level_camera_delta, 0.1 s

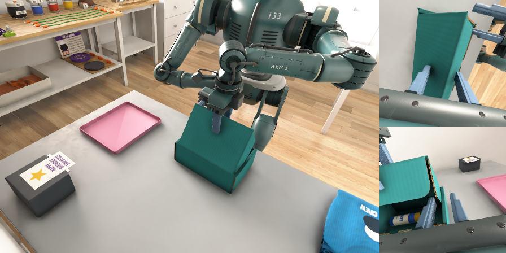R 59 484 652, -60 18 -78, -80 -4 60, 30. L 121 431 550, 3 100 4, 59 -5 80, 50. Base. Camera 600, 4 63 77, 100 -6 0

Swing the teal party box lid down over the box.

R465495523513495517500 L503506505495500504499 B500500500
